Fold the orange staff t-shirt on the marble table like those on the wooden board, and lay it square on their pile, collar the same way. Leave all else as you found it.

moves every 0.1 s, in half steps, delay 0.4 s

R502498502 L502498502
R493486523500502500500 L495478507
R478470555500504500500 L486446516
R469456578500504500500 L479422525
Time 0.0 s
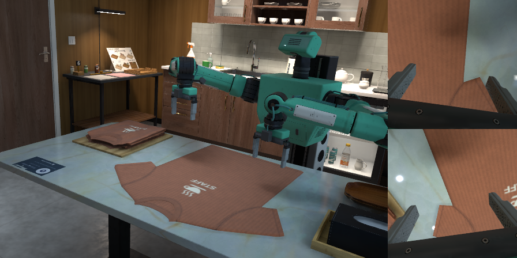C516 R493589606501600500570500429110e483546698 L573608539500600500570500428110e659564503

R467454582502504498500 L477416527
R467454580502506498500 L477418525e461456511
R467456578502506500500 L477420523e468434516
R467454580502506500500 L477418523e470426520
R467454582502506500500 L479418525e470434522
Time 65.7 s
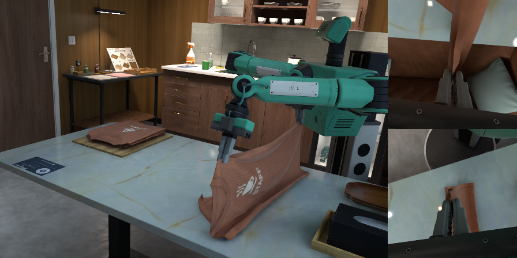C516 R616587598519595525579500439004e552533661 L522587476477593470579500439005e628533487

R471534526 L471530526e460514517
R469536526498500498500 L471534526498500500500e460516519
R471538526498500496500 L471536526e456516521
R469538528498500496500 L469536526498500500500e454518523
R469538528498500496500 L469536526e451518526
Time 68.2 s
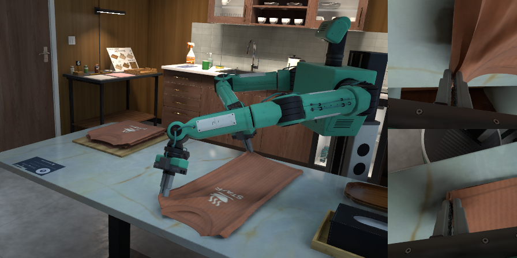C516 R574633630543590506575469442004e545568719 L480633508484590460579488440005e579558530

L504496502500502498500
L504498500
L502498502500500500500
hold
hold
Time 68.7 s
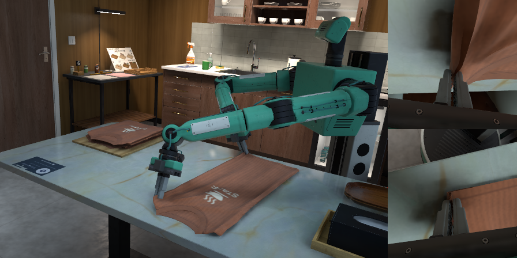C516 R571636633545589504574465443004e546569722 L477636511483590459579487440005e577561535

hold
L506498499
L508498499
R502498500
hold
hold
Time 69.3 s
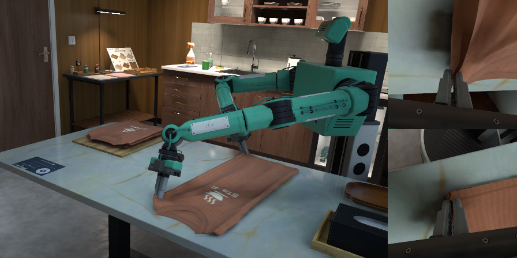C516 R571636632545589504574465443004e546569722 L477636510484590459579487440005e577562536

hold
hold
R502498500500500500530 L504496502500500500529
R500494500500500500538 L504494502500500500537
R498488502 L502488504
R496482504502500502500 L502482504500500502500
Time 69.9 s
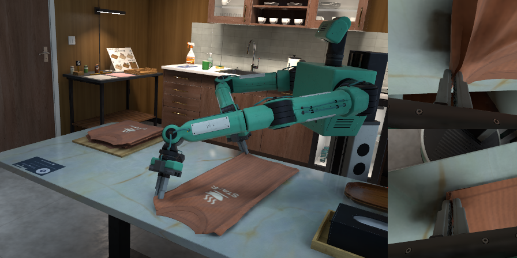C516 R571636632545589504574465443004e546569721 L477636510484590459579487440005e577561535

R495470507505500505500 L502468504502500504500
R491458505507500509518 L504456504505500505518
R488448499508500517500e492454485 L513444507507500507500e514460462
R485444494507504521500e492448481 L523440509511502507500e522452451
R484450484506514517500e494458481 L531446508508512501500
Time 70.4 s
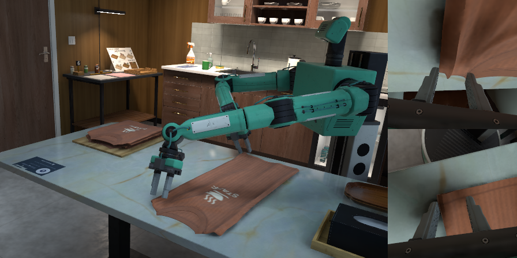C516 R570633633543590506575468442042e545567721 L477633511483590460579488440042e578559533

R483458474505526509500e494470483 L540460511505524493500
R482466466503532506500 L544468515503530490500
R477468462503534508500 L550470514503532490500e539474453
R475464459503534508500 L556464516503532490500
R477470454503532508500 L562468517505532489500
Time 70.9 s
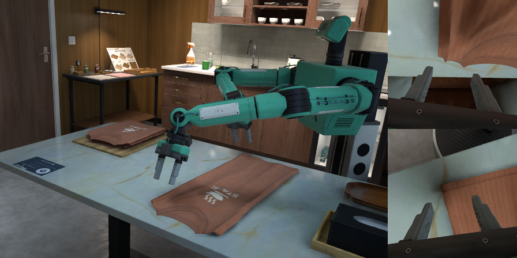C516 R565620630531595508572482433060e543555717 L483619513478592467573493432060e586547519

R474472451503532506500 L565472519505532489500
R470472447503532508500 L567474520503532490500
R468474447503532508500 L573474520503532490500e548480462
R468474447503532508500 L575474521503530490500e552480464
R467474445503532508500 L577476521503530490500e550486466
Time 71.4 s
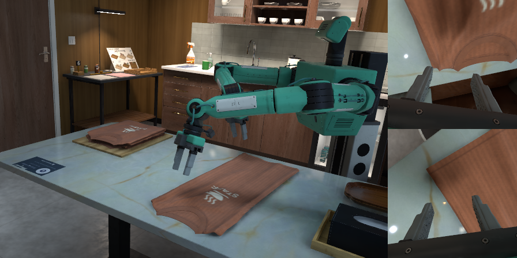C516 R558612618527596502549488414060e542549709 L498612516478595476549490414060e599540505

R467478443503532508500 L577478521503532490500e549492468
R465480442503534508500 L579480521503532490500e549494470
R465480442503534508500 L579480523503532490500e549496472
R465482444503532508500 L579482523503530490500e549498474
R465484444503532508500 L579484523503530490500e548502476
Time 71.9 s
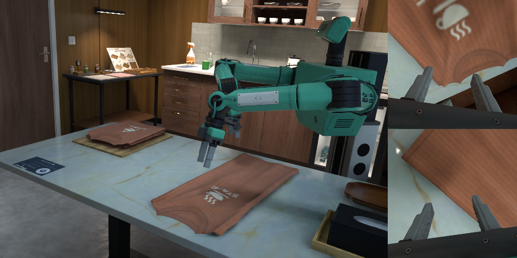C516 R549606603521598499522494403060e542544696 L517606521480597484521488403060e614535494

R465484444503532508500 L579486521503532490500e548502478
R467484445503532508500 L575484521503532490500e542498483
R468486447503532508500 L573486522503532488500
R470488451501532508500 L571488520503532490500
R471490455501532508500 L567492518503530490500
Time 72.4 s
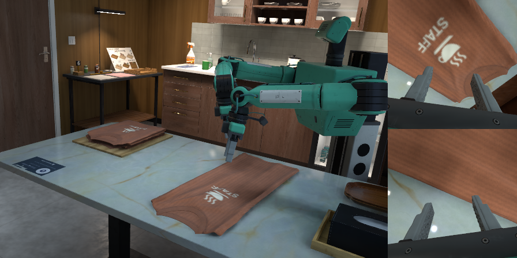C516 R539601587514599498492499400060e545540680 L538601526485598491491490401060e629534487

R473490457503534508500 L565492519503530490500
R475492461503532508500 L558492517503532490500
R477494462503532510500 L554492514503532490500
R480494468503532510500 L548494515503532490500
R485496474503530508500 L542496511503530492500e514496498
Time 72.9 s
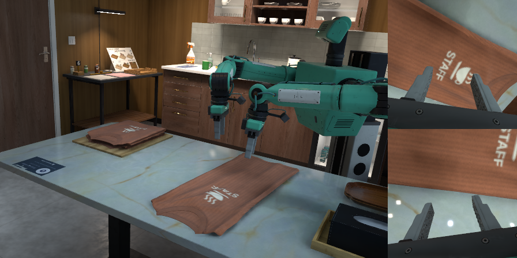C516 R530599573507600498462500408060e549538665 L557599530492600497462494408060e640536482

R490498487500520504500 L525498509501518494500e506496499
hold
hold
hold
hold
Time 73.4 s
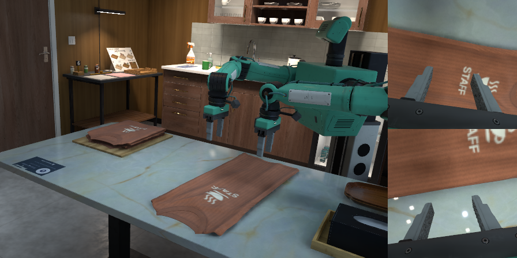C516 R525598565500600500439500421060e554537654 L568598532499600500439500420060e646536481

hold
hold
L500498502
hold
hold
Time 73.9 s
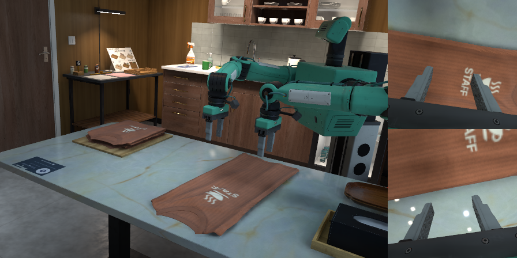C516 R525598565500600500439500421060e554537654 L568598533500600500439500420060e646536481

hold
R503518508502500500500 L501518506
R503540512 L501540510
R503562510 L503560510500502500500
R503572508 L503572508
R507578509 L505578507e484518502
R505578507 L505578507
R503576508 L505574505
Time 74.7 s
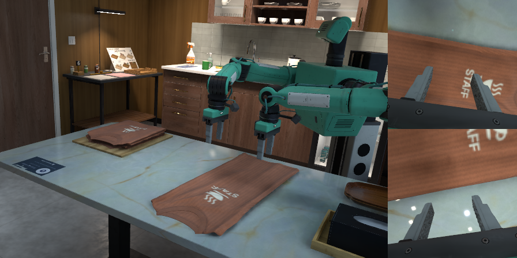C516 R525604566500600501439501421060e553541655 L568604534500600500439500420060e644539481

R503574508 L504572504
R503562506 L502562504
R504556504 L502556504
R502542502 L502542502
R502532502 L502532502e486504504
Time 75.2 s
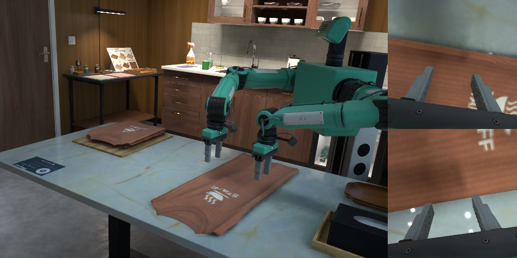C516 R526625567500600501439501421060e553553655 L568625535500600500439500421060e640545481

R502522502 L502522502e488502503
R502516504 L500514502
hold
hold
R500498502
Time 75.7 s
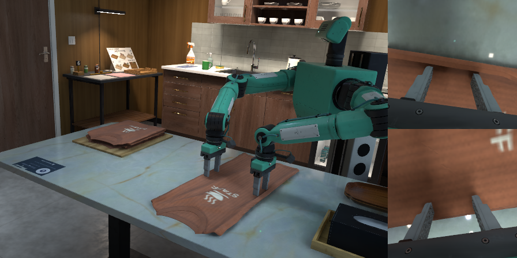C516 R526638567500600501439501421060e554559654 L569638535500600500439500421060e637548482

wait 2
L502500502
hold
R502502502 L500502502
R502504502 L500506502
hold
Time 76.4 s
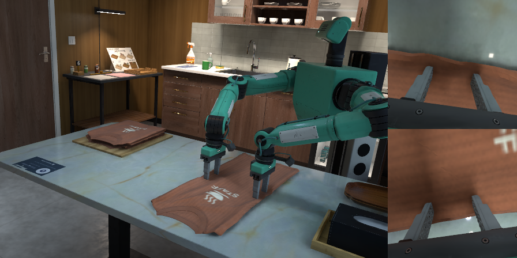C516 R526640568500600500439500421060e554560654 L569640535500600500439500421060e637548482

R500502502
hold
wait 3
R500504504500500500493 L502504502500500500493
hold
hold
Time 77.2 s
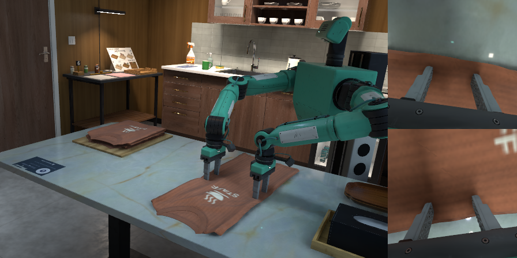C516 R526640568500600500439500421060e554561653 L568640535500600500439500421060e637548482

R502502502
R502502502500500500494 L500504502500500500494
hold
R500502502500500500494 L502504502500500500494
hold
hold
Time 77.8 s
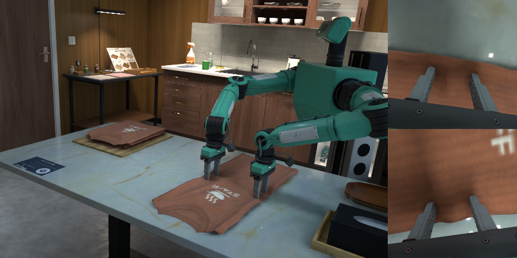C516 R526640568500600501439500421047e554561653 L569640535500600500439500421048e637548482

R500502502500500500493 L502504500500500500493
hold
hold
R502502504500500500495 L502504502498500498494
hold
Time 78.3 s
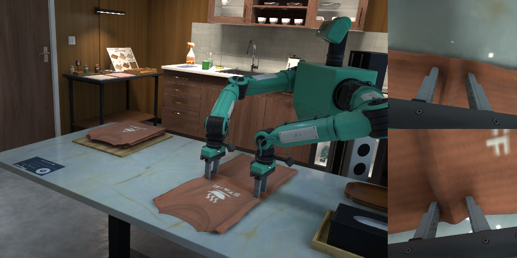C516 R526640568500600501439501421035e554561653 L568640535500600500439500421036e637548482

L502504502500500500500
R500502502500500500493 L502504500500500500494
L502506500500500500500
hold
R502502502498500500493 L502504502500500500493
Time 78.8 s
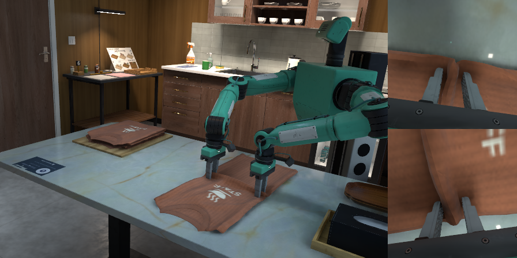C516 R526640568500600501439501420030e554561653 L568640535500600500439500421030e637548482

hold
hold
hold
R500502502500500500493 L502504500500500500493
hold
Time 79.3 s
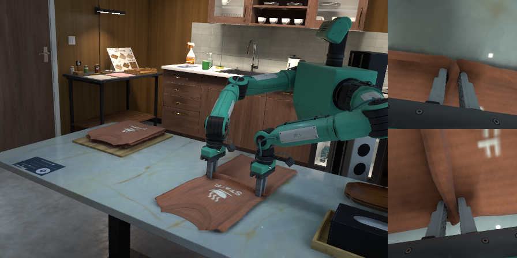C516 R526640568500600500440500420018e554561653 L569640535500600500439500421019e637548482

hold
hold
R500504504500500500493 L502506502500500500493
R500504504500500500493 L502506502500500500493
R500504502500502500495
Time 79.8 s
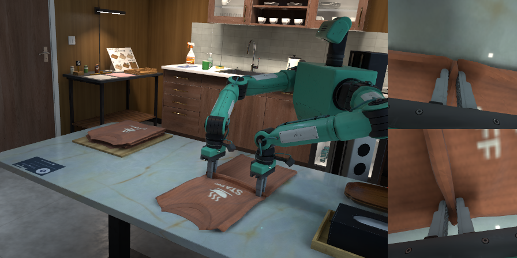C516 R526640568500600500440500420014e554561653 L569640535500600500439500421013e637548482

R500504502500502500495
hold
hold
hold
hold
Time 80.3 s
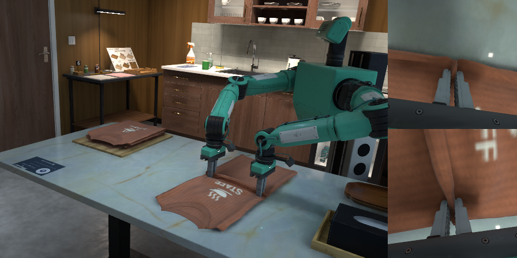C516 R526640567500600500439500421009e554561653 L569640535499600500439500421007e637548482

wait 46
R502490504 L502492502
R502474504 L502478502
R500462504 L502466502
R500458504 L502458502
R502454502 L502452502
R502448502 L500448502
R500446502 L502446502e508482499
R500444504 L502444502e504478502
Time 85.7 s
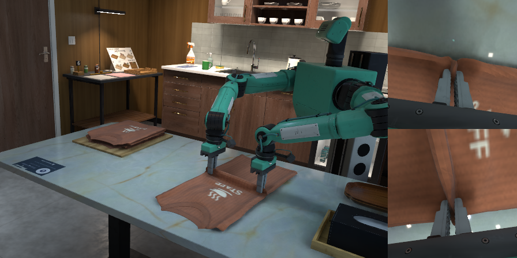C516 R526634568500600500439500421008e553557655 L569634535500600500439500421007e639547482

R502442504 L502442502
R500438504 L502440502
R500438502 L502438502
R500436502 L502436502
R502434502 L502436502
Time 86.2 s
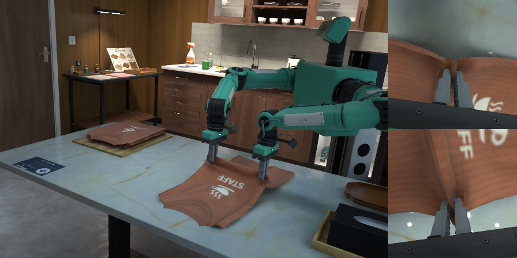C516 R526621568500600500439500421008e552550656 L569621535500600500439500421007e642543481

R502434504 L502436504
R502434504e507464493 L502434504e498478504
R502436502 L500434502e500474504
R502436502 L500436502
R502438502 L502438502
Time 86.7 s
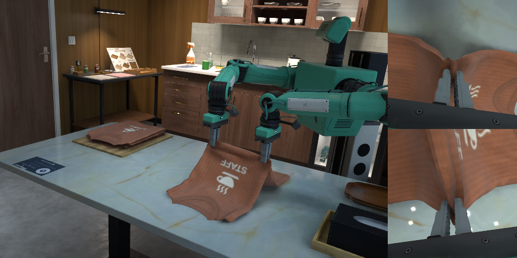C516 R526603568500600500439500421008e552540657 L569603535499600500439500421007e645538481

R502440502 L502440502
R502442504 L500442502
R502446504 L500444504
R500448504 L502448504
R502452502 L502452502
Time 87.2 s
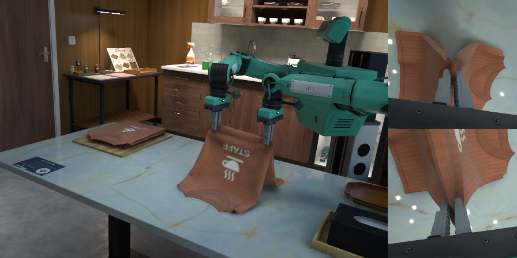C516 R526588568500600500439500421008e554532657 L569588535499600500439500421007e646534481

R502456502 L502456502
R502462504 L502462502e496484504
R502466504 L502468502e496484504
R502478504 L502480504
hold
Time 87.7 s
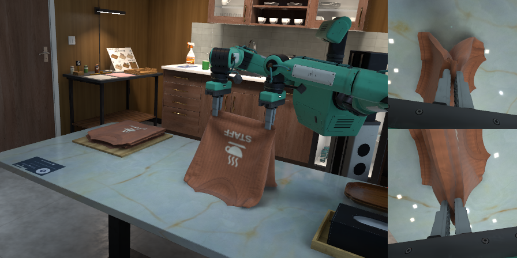C516 R526574567500600500439500421008e556525656 L569574535500600500439500421007e646530482

L500498502
hold
hold
hold
hold
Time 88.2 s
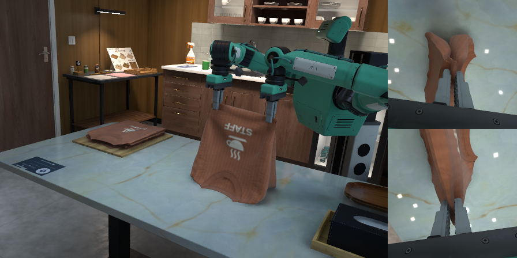C516 R526569568500600500439500421008e557522656 L569570535500600500439500421007e646527483

R501498506
hold
hold
hold
hold
